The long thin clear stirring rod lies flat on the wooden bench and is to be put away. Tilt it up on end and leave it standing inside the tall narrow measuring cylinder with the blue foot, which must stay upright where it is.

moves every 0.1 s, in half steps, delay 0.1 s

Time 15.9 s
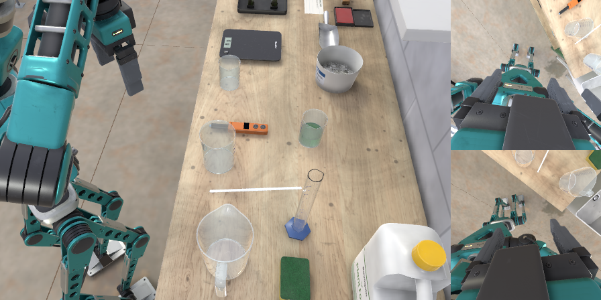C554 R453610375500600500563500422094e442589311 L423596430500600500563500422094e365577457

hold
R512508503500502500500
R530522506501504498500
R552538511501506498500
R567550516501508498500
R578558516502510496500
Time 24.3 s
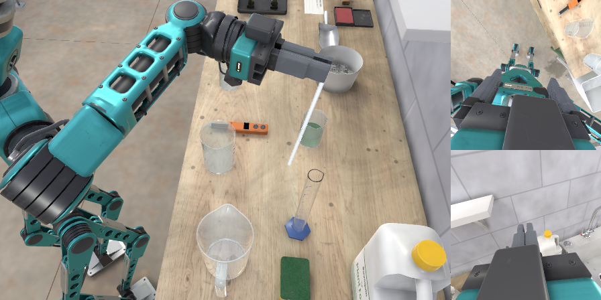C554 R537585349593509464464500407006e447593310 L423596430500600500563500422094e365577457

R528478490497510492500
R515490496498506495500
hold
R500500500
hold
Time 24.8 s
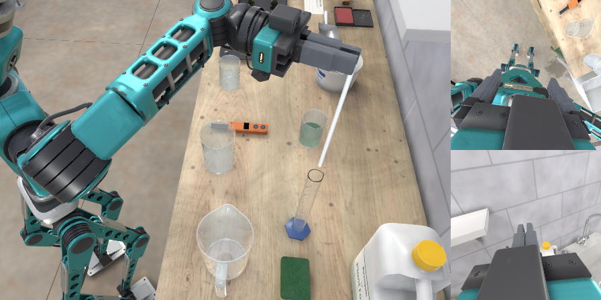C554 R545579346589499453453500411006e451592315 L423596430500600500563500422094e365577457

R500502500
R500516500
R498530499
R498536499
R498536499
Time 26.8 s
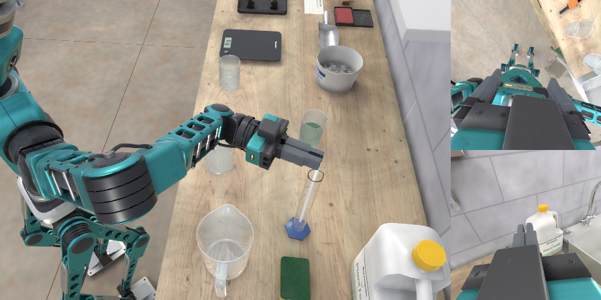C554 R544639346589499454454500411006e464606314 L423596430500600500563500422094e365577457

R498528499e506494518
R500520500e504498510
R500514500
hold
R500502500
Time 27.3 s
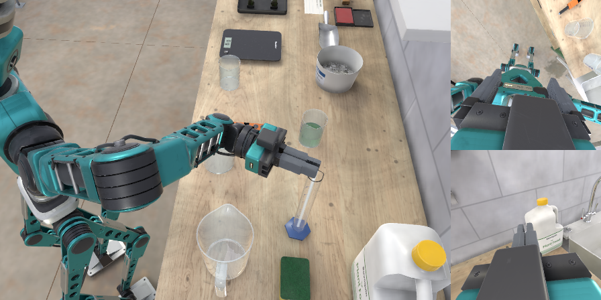C554 R544645346589499454454500411006e466605318 L423596430500600500563500422094e365577457

hold
hold
R500500500500500500524
hold
hold
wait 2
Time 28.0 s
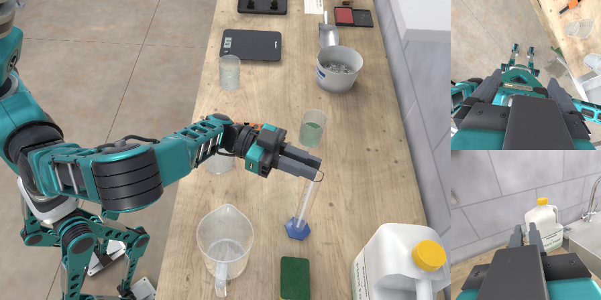C554 R544645346589499454454500411021e466605318 L423596430500600500563500422094e365577457

hold
R500492500500500500510
R497478501
R491462505500500500509
R483448510
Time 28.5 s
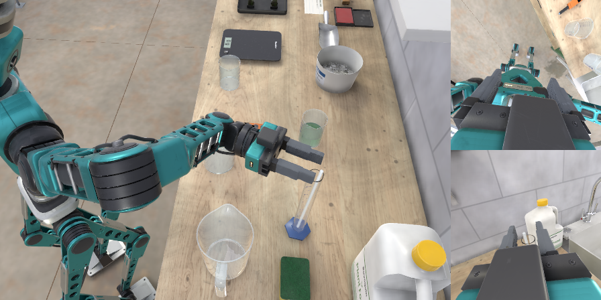C554 R544644346589499454454500411040e465604317 L423596430500600500563500422094e365577457

R471438516500500500507
R457434523
R450438526500500500508
R448448526
R454460522500500500507
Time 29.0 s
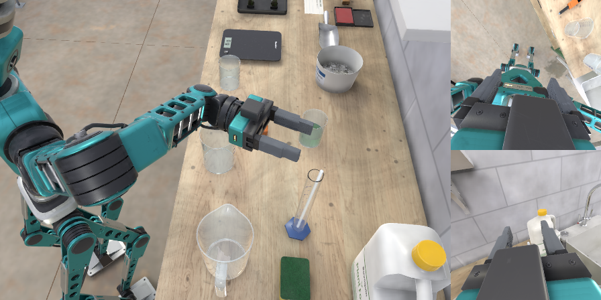C554 R535627351589500454454500411063e457596316 L423596430500600500563500422094e365577457

R464470517
R477482512
hold
R499500502
hold
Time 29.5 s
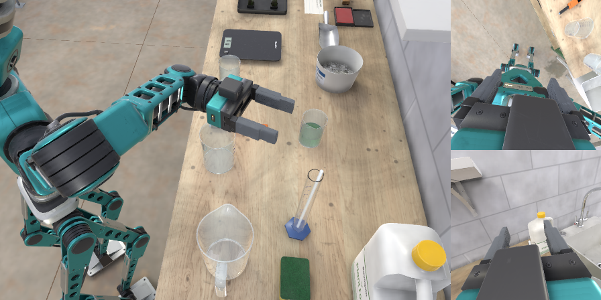C554 R527620355589500454454500411070e453592317 L423596430500600500563500422094e365577457

hold
hold
hold
hold
hold
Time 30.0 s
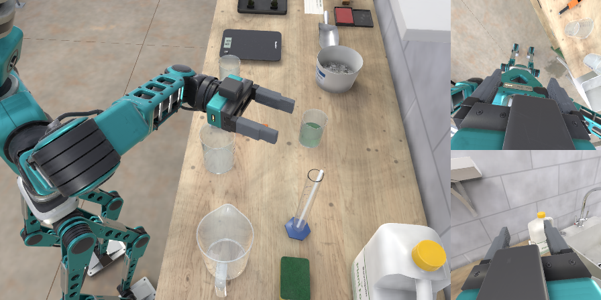C554 R527620355589500454454500411070e453592317 L423596430500600500563500422094e365577457

hold
hold
hold
hold
hold
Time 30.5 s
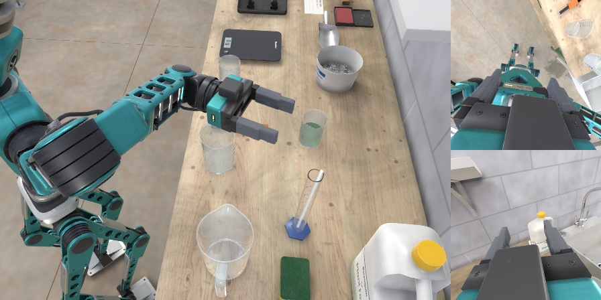C554 R527620355589500454454500411070e453592317 L423596430500600500563500422094e365577457

done
